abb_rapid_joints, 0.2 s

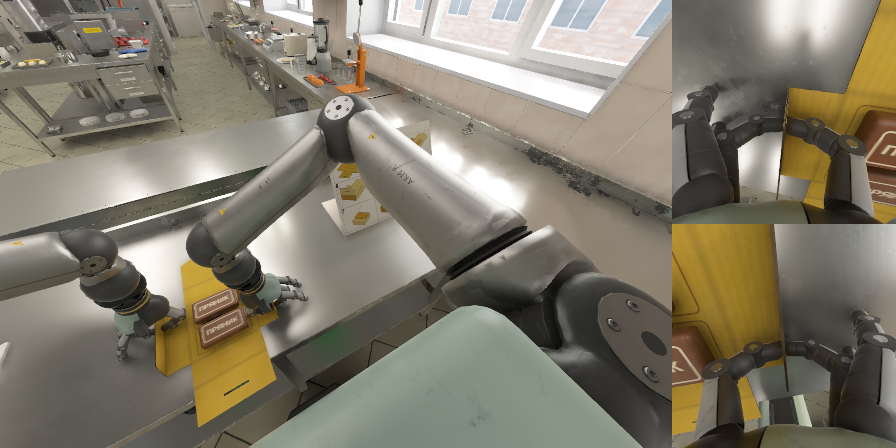R joints 101 2 -117 104 -70 6 -81, 420 -10 4, -1 -14 -99, 2 -99 14, 0, tips 0 -9 127, 23 79 145, 0 6 129, -23 78 145. L joints 106 36 -128 107 -67 1 -111, 493 260 4, -1 15 -99, 2 -99 -15, 0, tips 0 9 127, 23 -78 145, 0 -5 129, -23 -79 145. Torso joints 728. Base. Camera 125 -36 604, 59 -32 -74, -48 -88 0
T_ROB_R: MoveAbsJ [100.9,1.7,-117.1,103.9,-69.6,6.0,-81.3], vmax, fine, tool0;
T_ROB_R: g_MoveTo 0.0;
T_ROB_R: Set_thumb [0.0,-8.9,126.8];
T_ROB_R: Set_index [23.0,78.6,144.6];
T_ROB_R: Set_middle [0.0,5.8,128.9];
T_ROB_R: Set_ring [-23.0,78.5,144.9];
T_ROB_L: MoveAbsJ [105.6,36.0,-127.7,107.0,-67.3,1.0,-111.3], vmax, fine, tool0;
T_ROB_L: g_MoveTo 0.0;
T_ROB_L: Set_thumb [0.0,9.3,126.7];
T_ROB_L: Set_index [23.0,-78.2,144.6];
T_ROB_L: Set_middle [0.0,-5.5,128.8];
T_ROB_L: Set_ring [-23.0,-78.5,145.0];
Set_torso [727.8];
Set_base [0.0,0.0,0.0];

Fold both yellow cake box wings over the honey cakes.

T_ROB_R: MoveAbsJ [100.7,1.4,-116.6,104.6,-70.0,5.9,-79.2], vmax, fine, tool0;
T_ROB_R: Set_thumb [0.0,1.1,118.7];
T_ROB_R: Set_index [23.0,78.2,144.8];
T_ROB_R: Set_middle [0.0,-17.1,110.8];
T_ROB_R: Set_ring [-23.0,78.6,144.5];
T_ROB_L: MoveAbsJ [105.7,36.0,-127.8,107.8,-67.2,0.6,-112.0], vmax, fine, tool0;
T_ROB_L: Set_thumb [0.0,-0.7,119.6];
T_ROB_L: Set_index [23.0,-78.6,144.5];
T_ROB_L: Set_middle [0.0,17.4,110.7];
T_ROB_L: Set_ring [-23.0,-79.0,144.7];
